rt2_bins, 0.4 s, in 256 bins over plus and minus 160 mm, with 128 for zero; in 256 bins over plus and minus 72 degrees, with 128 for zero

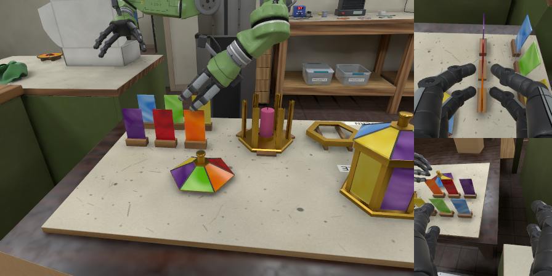R 309 -316 241, 85 17 -50, 15 -99 -9, 126, tips 18 -74 147, 18 74 147, -18 74 147, -18 -74 147. L 554 -33 155, 1 -74 -67, -100 -1 0, 19, tips 18 17 147, 18 -18 147, -18 -17 147, -18 17 147. Base. Camera 1193 120 395, -87 -15 -48, -15 99 -4

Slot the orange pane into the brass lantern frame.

0 128 128 128 128 128 128 0 128 128 128 128 128 128 128 128 128 128 128 128 130 128 116 128 128 128 234 128 124 128 128 132 128 128 132 128 128 124 128 128 128 128
